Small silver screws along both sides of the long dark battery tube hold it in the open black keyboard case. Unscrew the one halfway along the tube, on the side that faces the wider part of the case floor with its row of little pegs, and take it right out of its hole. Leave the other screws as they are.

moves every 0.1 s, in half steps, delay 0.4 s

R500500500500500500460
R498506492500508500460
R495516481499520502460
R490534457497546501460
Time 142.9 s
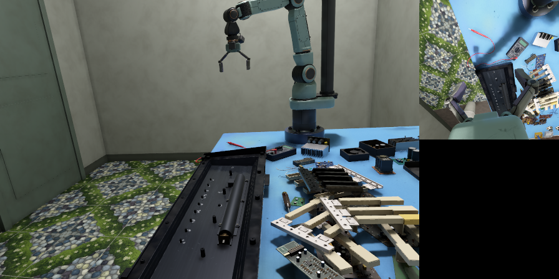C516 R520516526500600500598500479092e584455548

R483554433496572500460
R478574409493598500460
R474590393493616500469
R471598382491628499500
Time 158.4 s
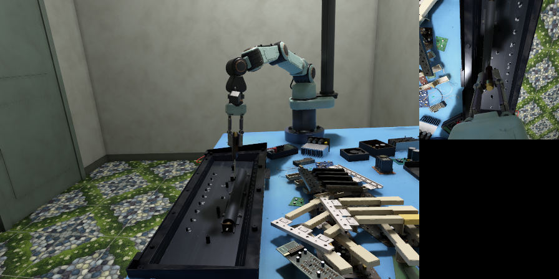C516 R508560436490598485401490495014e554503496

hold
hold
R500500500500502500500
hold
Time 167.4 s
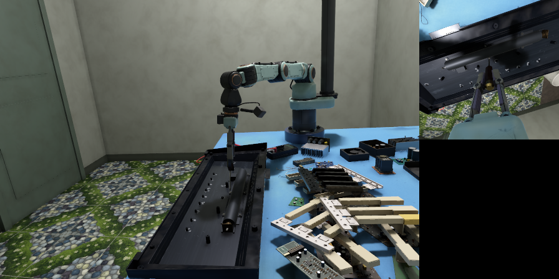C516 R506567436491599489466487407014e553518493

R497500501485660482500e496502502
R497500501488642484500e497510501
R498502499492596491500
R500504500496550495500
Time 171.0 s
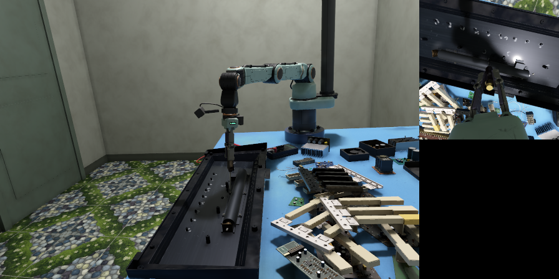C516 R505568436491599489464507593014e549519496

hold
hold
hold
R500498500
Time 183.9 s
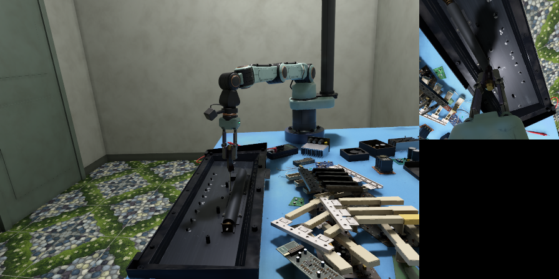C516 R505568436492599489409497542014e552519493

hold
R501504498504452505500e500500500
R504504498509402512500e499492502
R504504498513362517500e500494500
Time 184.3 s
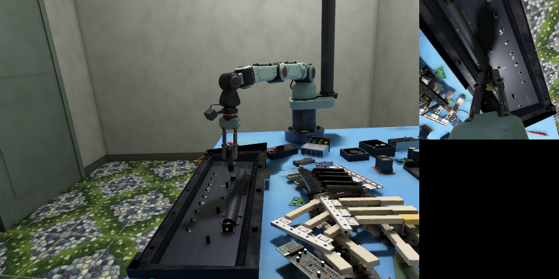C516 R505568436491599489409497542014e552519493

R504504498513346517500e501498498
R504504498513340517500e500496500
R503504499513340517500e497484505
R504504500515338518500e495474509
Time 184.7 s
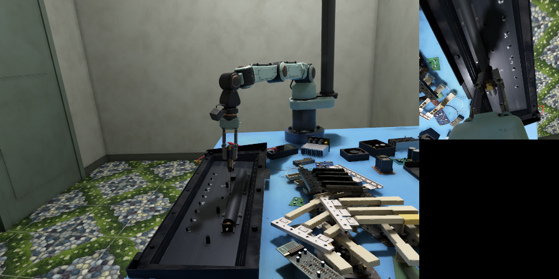C516 R505568435491599489401493514014e552519493

R504506500515338518500
R503506502515338518500
R503506502513340517500
R502506504514340515500
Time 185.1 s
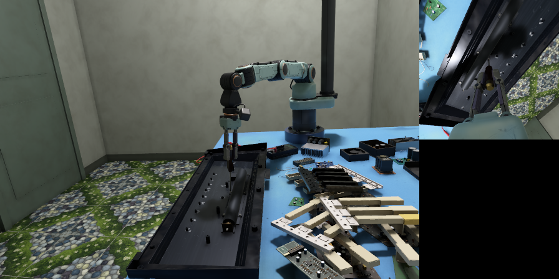C516 R506568435491599489435486425014e552516494

R502506504515340518500e485522505
R502506504515338518500e484536504
R502506504515338518500e484540504
R501506503515338518500e488534505
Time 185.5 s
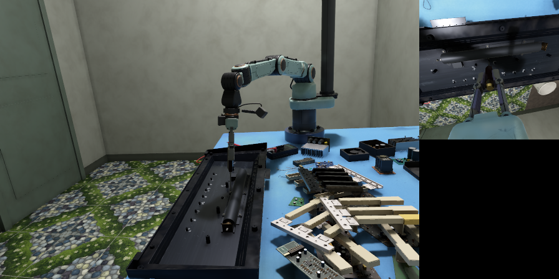C516 R506568435491599489508489401014e551513495

R500506504515338518500e491524504
R498506503515338518500e495512501
R498504503515338518500e497506501
R499504502515338518500e500504500
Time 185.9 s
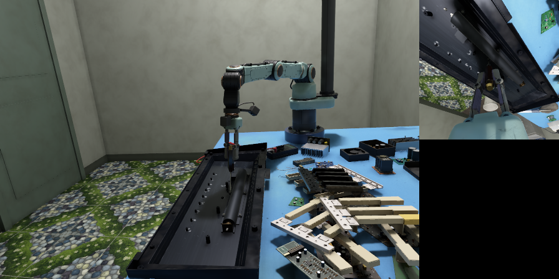C516 R506568436491599489588503453014e549518496

R497504501515340518500e500504500
R497504501515340518500e500506500
R497504501515338518500e501504498
R498504499515338518500e501502498
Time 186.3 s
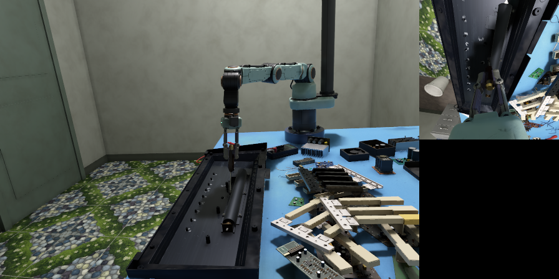C516 R506568436491599489595512529014e548519496

R498504499515338518500e504500498
R499504497515338518500e504502498
R499504497513346517500e504502498
R499504497511388513500e504502498
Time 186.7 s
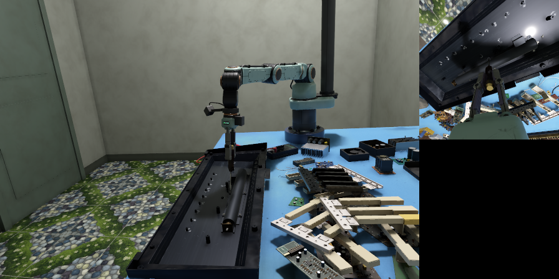C516 R505568436491599489536514592014e548519496

R500504500506436506500e501502498
hold
hold
hold
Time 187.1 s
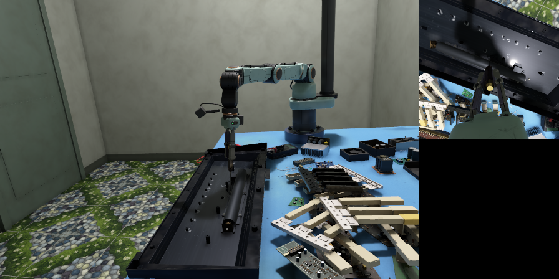C516 R505568436491599489452506588014e548519496

hold
hold
R502500501
R502494501500508500500
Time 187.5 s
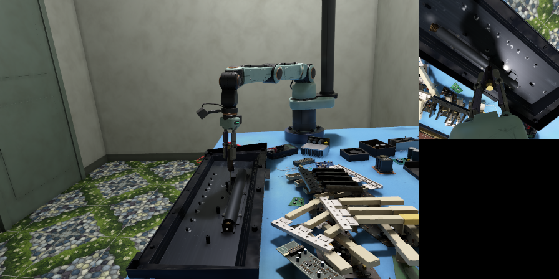C516 R505568436492599489437504578014e549519496

R502494501497548494500e503492499
R502494501493596489500e500496500
R502496501490632485500e499496502
R501498503488650484500e504478500
R503498502487656483500e510462499
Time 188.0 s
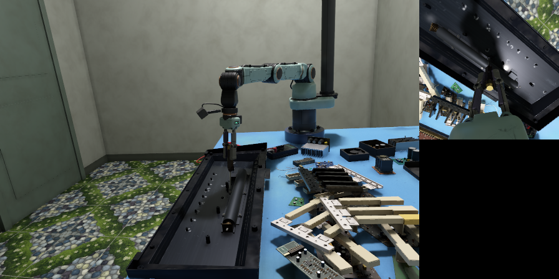C516 R505568436491599489438504578014e549519496

R503500502487660483500
R503500502487660483500
R502500501487660483500
R503500499487658483500
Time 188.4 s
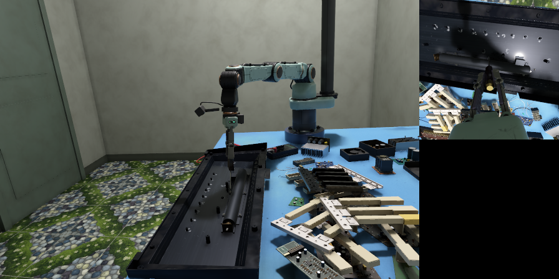C516 R505567436492599489494510599014e549517496

R504500498487658483500
R504500498487658483500
R504500498487658483500
R503500499487658483500
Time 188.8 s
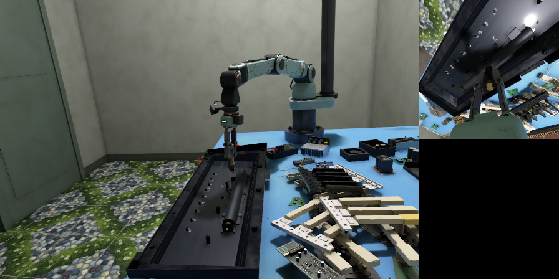C516 R506567436492599489574514566014e551512496

R501500498485658482500
R501500498485658482500
R499500497485658482500e501528494
R499500497487658483500e498514499
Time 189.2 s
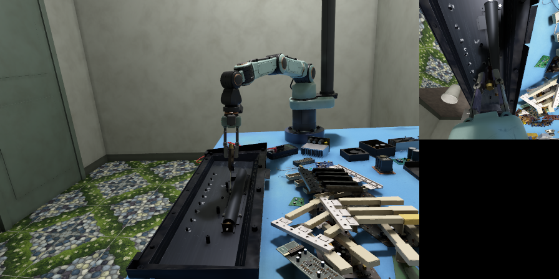C516 R506567436491599489598507483014e552513494

R499498497485660482500e496502502
R498500496485660482500e496498502
R497500498485660482500e495498504
R496500500485660482500e495500504
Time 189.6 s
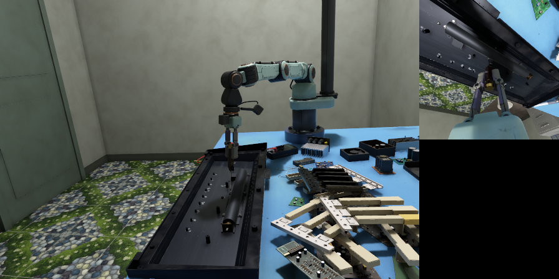C516 R506567436491599489549495413014e553519492

R496498500485660482500e495498504
R497498501485660482500e496500502
R497500501487660483500e496502502
R497500501487660483500e497504501
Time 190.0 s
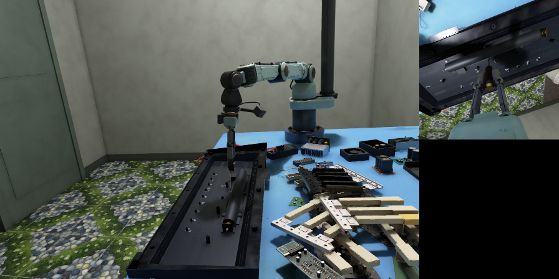C516 R506567435491599489463486408014e553519493

R496500502487652483500e497506501
R499500502491610488500e497506501
R499502502495562493500
hold
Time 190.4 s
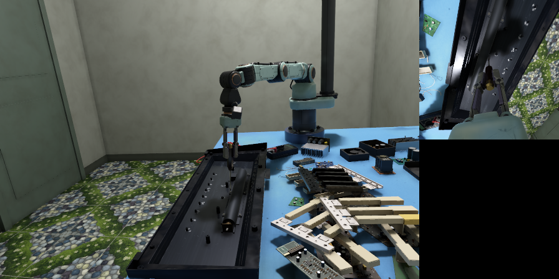C516 R506567435491599489405488472014e553519493

R500504500e499492502
R500506500
R500508500
hold
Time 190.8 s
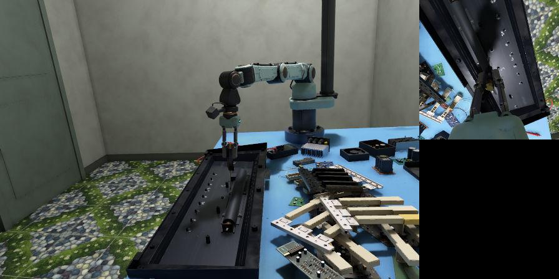C516 R505567436491599489408496539014e552520493

hold
R500504500500502500500
hold
hold
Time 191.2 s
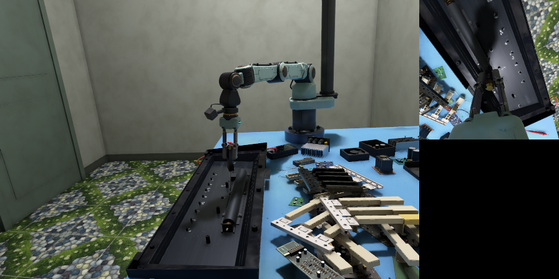C516 R505568435491599489409497542014e552519493

hold
R500504500504450505500e500498500
R501504498510400510500e499496502
R503504499513360514500e500496500
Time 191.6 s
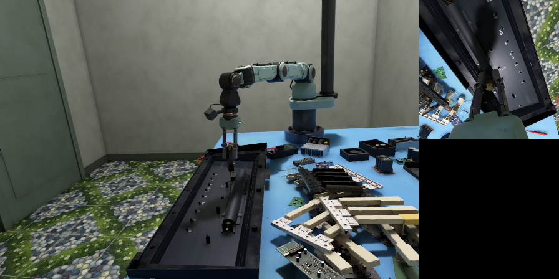C516 R505568436491599489409497542014e552519493

R503504499513346517500e501500498
R503504499513342517500e503498499
R503504499515340518500
R504504500515340518500
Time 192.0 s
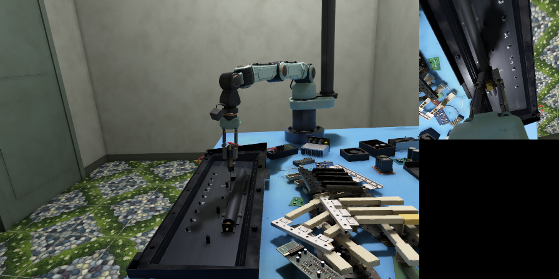C516 R505568435491599489401493513014e552518493

R504504500515338518500
R503504502513338517500
R503504502513338517500
R502506504513340517500
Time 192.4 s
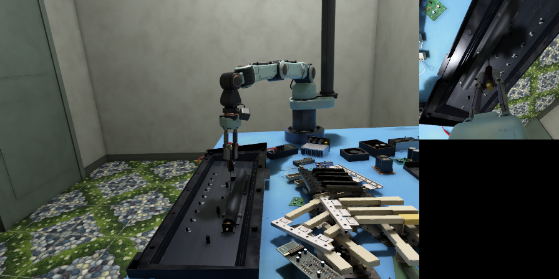C516 R506568435491599489427486433014e552517494

R502504504513348517500
R503500502511388513500
R502494501506442506500
R501494498499520497500
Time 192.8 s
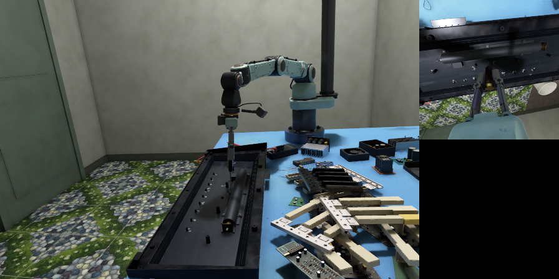C516 R506568435491599489508489401014e551513495

R499494497493588489500
R499496497487632486500
R499498497487650483500
R498498499487656483500
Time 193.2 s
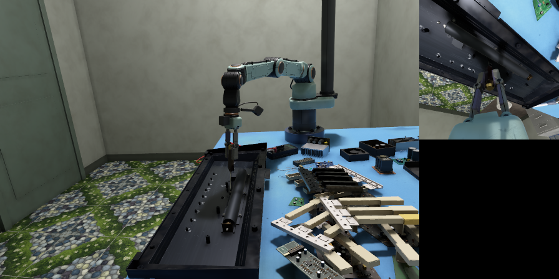C516 R506567436491599489560496420014e550514496

R498500499487656483500
R496500500487658483500e506536490
R497500501487658483500e503534490
R496500502487658483500e500524496
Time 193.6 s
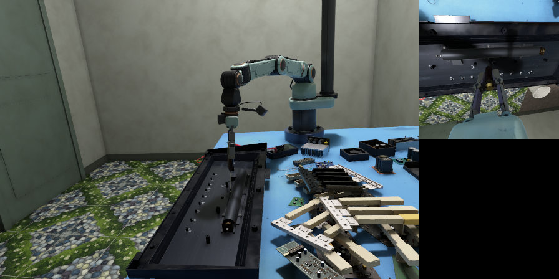C516 R506567435492599489494488401014e551513495

R497500501487658483500e498512499
R497500501487658483500e497506501
R496500502487650483500
R498500503489610487500
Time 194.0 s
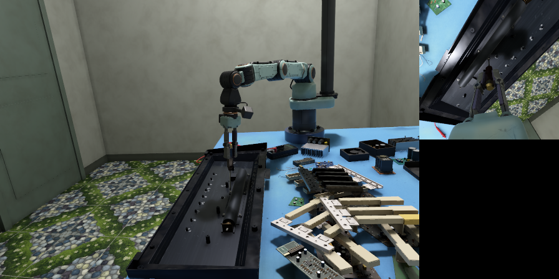C516 R506567435491599489419486443014e552517493

R499502502495564493500
hold
R500502500500508500500
R500504500
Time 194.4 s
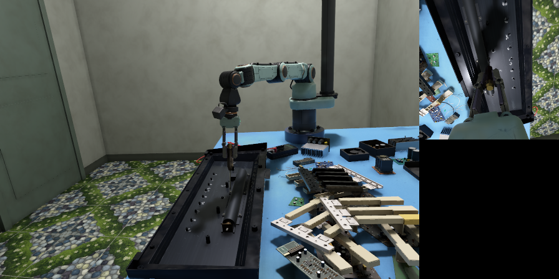C516 R505567435491599489403494525014e552519493

R500508500
hold
hold
hold
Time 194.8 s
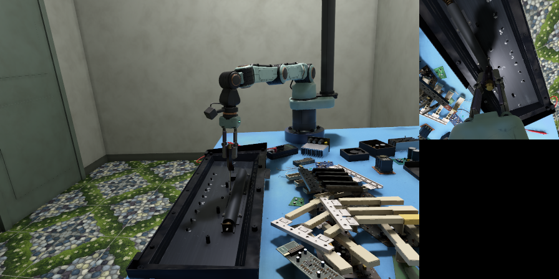C516 R505567436491599489409497542014e552520493

hold
R501502498
R501496498
hold
R500496500
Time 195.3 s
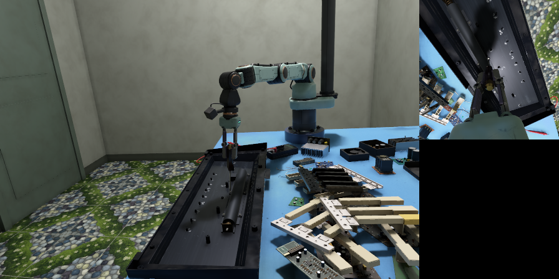C516 R505567436491599489409497542014e552520493

hold
hold
R500502500
hold
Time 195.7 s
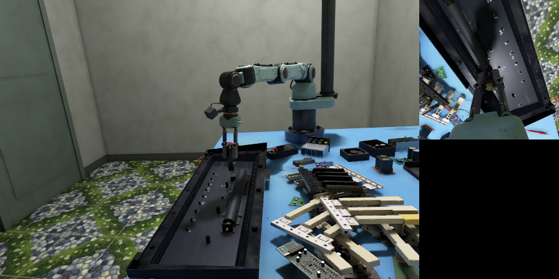C516 R505567435491599489409497542014e552520493

R500506500
R500508500
hold
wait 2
R500504500504452505500
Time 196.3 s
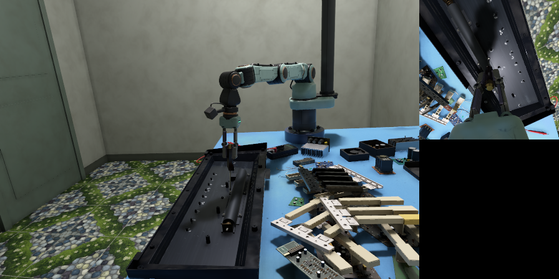C516 R505567436491599489409497542014e552520493

R501504498508404509500e498484503
R503504499513366514500e498484503
R503504499513352517500e500496500
R503504499513346517500e499492502
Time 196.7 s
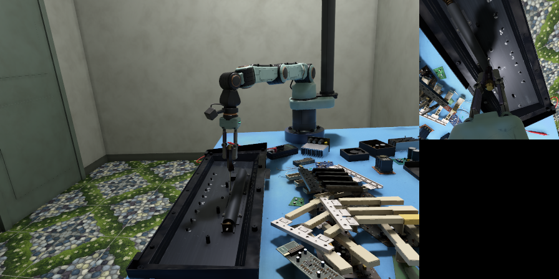C516 R505567436491599489409496541014e552520493

R503504499513344517500
R503504499513344517500
R504504500513344517500
R503504502513344517500
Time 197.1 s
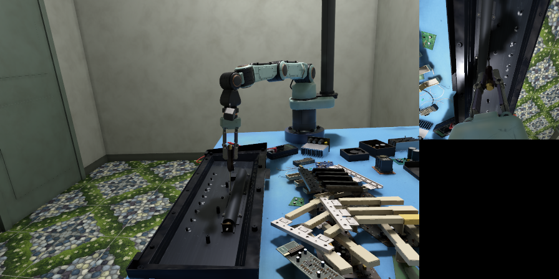C516 R505567435491599489404488473014e552518493

R503504502513342517500
R503504502513342517500
R502504504515344518500
R502504504515344518500
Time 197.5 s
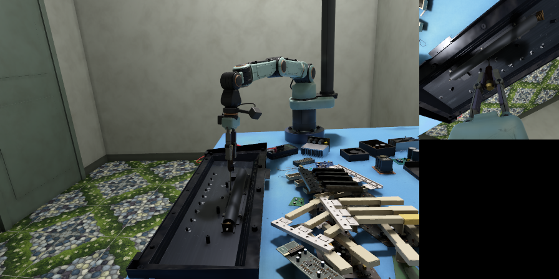C516 R506567435491599489460486409014e552514494

R502504504515344518500
R500504504515344518500
R500504504513344517500
R498504503514344515500e491522504
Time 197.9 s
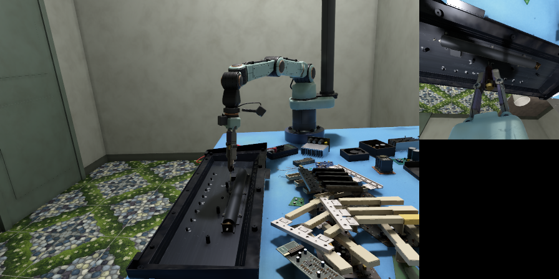C516 R506567436491599489554495416014e550514496

R498504503516342516500e496510502
R499504502515342518500e500502500
R499504502515342518500e500500500
R499504502515344518500e500500500
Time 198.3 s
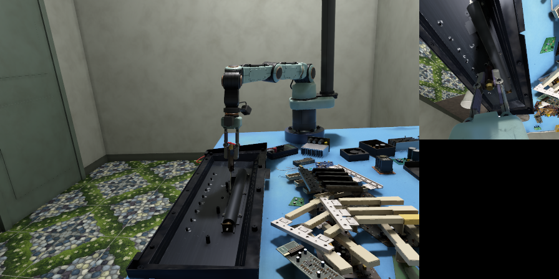C516 R506568436491599488597506475014e548518496

R497504501515344518500e500504500
R497504501515344518500e501502498
R497504501514352515500e501500498
R498504499510392510500e501500498
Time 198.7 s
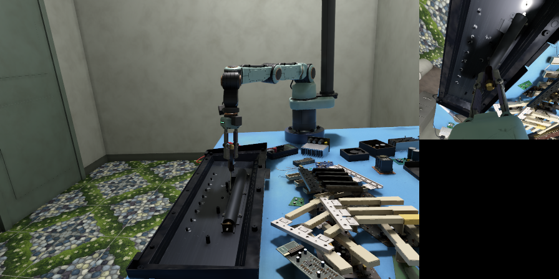C516 R506568436491599489580514558014e548519496

R500504500506438506500e501500498
hold
hold
hold
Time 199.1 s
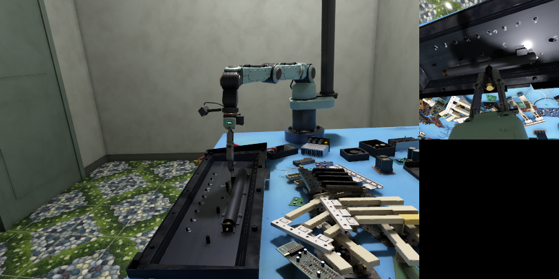C516 R505567436491599489509512599014e548519496

hold
R502500501
R502496501
R502488501
